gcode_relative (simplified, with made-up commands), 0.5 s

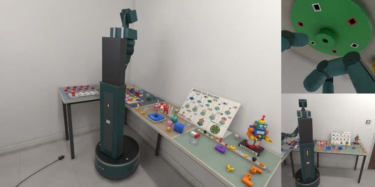R 460 454 854, 25 40 -88, -91 40 -8, 51, tips 0 -42 147, -19 -11 99, -33 19 153. Base. Camera -1067 -842 1391, 82 47 -32, 52 -85 9

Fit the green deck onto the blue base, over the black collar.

G91 G1 X0.2 Y1.1 Z-32.9 A-0.4 B0.1 C-4.8 S51.2
